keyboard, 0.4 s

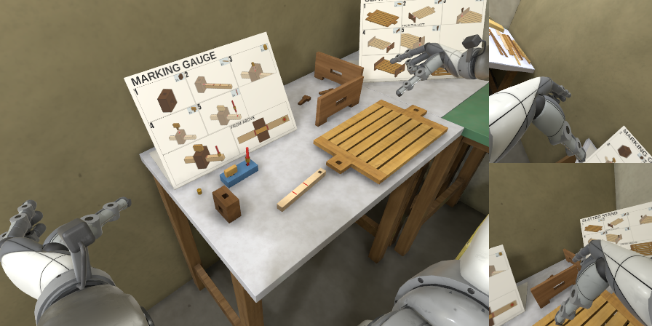R 365 393 742, -75 61 26, 20 -17 97, 73, tips 9 -10 133, 17 112 134, 7 47 80, -11 43 71. L -248 299 264, -6 27 96, 100 -5 7, 104, tips 9 10 133, 25 -112 135, 6 -113 135, -11 -113 131. Camera 584, -5 67 74, 100 8 0

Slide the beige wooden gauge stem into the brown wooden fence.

R> a60 f20 s42 k5 q14 j1
